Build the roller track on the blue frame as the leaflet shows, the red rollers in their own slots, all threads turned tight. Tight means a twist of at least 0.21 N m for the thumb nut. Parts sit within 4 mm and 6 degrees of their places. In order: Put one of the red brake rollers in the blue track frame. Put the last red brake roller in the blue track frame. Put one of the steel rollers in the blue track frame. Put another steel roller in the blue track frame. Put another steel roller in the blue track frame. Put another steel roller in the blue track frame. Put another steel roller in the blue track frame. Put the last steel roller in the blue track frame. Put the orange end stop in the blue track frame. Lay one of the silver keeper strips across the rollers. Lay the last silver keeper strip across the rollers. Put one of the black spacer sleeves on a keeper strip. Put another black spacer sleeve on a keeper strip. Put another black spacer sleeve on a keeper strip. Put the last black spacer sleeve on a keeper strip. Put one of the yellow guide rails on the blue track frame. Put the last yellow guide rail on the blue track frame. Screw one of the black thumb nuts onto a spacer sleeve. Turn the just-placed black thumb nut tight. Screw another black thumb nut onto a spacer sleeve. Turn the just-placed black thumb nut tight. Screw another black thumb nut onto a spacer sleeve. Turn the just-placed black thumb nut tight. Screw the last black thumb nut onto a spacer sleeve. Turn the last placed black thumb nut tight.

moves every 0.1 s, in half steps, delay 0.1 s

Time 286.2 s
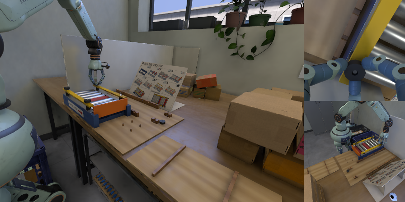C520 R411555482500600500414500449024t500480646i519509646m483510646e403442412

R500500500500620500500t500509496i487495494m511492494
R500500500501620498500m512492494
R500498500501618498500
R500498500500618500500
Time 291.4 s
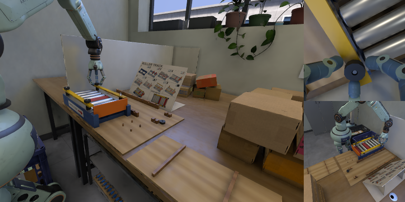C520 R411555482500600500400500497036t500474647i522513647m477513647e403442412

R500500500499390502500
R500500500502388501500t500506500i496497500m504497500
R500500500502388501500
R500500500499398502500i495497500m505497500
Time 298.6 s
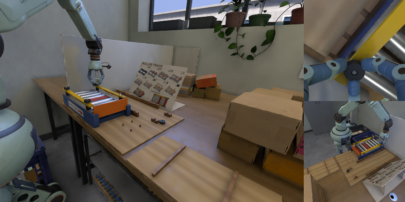C520 R411556482500600500431500428023t500480645i517509645m483510645e403442412

R500500500500608500500t500510495i484492491m515492492
R500500500500608500500t500513494i482491490m517490491
R500500500498610499500i481491490m518490490
R500498500498610499500
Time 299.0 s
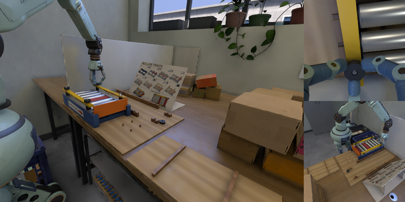C520 R411556482500600500400500501023t500480645i517509645m483509645e403442412

R500500500501610498500m517490490
R500500500501608498500
R500498500500608500500
R500500500500610500500
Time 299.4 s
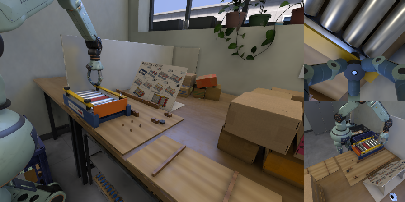C520 R411556482500600500433500574023t500480645i517509645m483509645e403442412

R500500500500610500500
R500500500501610498500
R500500500500610497500t500511495i484493492m514492493
R500500500498608499500t500508497i487496494m510494495
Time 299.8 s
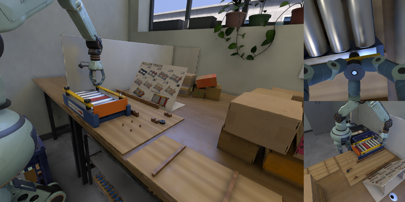C520 R411556482500600500509500600023t500480645i517509645m484510645e403442412

R500500500500610500500
R500500500501610498500
R500500500501610498500t500509496i486496494
R499500502500610500500t500510495i484496493m511491494
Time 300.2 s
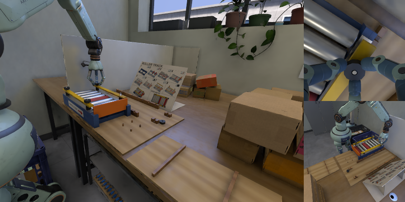C520 R411556482500600500572500569023t500480645i518508645m484511645e403442412

R502500501500610500500t500512495i482497492m512488493
R501500498500610497500t500512494i479500491m513484491
R501500498500602497500t500513494i478502491m513482490
R501500498500564500500i477503490m511480490
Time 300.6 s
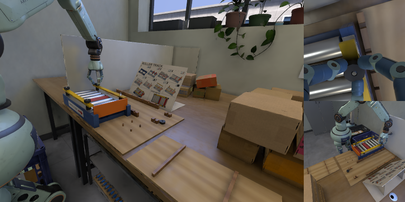C520 R411556482500600500599500485022t500481645i519503644m487515645e403442412

R501498498500526500500i477504490m510479490
Rt501512494i476505490m510478490
hold
R501500498500500500500t501509496i481502493m510484492
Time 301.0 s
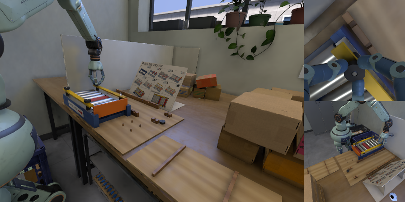C520 R411556482500600500594500466022t500481645i518503644m487515645e403442412

R501500498500496500500t500503499i494500498m503494498
R501498498500494500500t500499500i501501500m499501500
R501500498500496500500t500497500i502502500m497502500
hold
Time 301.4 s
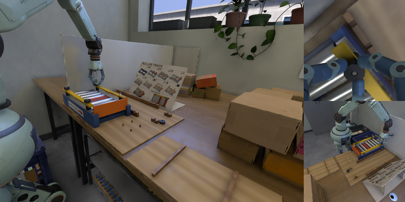C520 R411556482500600500595500469025t500480645i520502645m486516645e403442412

Rm498500500
hold
R500496500i500501500
R500484500
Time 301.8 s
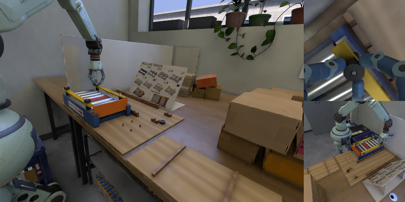C520 R411556482500600500595500469028t500478645i522504644m484516645e403442412

R505470497t500498500i502502500m498502500
R529472479i502502500m497502500
R558482462500498500500t500496501i503505501m495500501
R576492448500484500500t500496501i502507501m495498501
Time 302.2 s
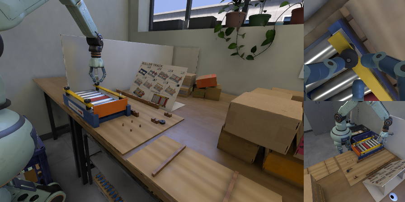C520 R417550477500600500595500470033t500476645i523507645m481517645e406438407

R584498441499470502500i501507501m495498501
R585498440499460502500t500498501i501505501m496498501
R586498442500454500500
R586500442500448500500t500499501
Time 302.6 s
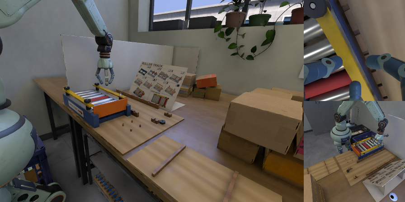C520 R436550464500600500600500498040t500472646i524513646m476514646e414433400

R584500441500444500500
R585500440500438500500
R584500441498434499500
R586500442498432499500
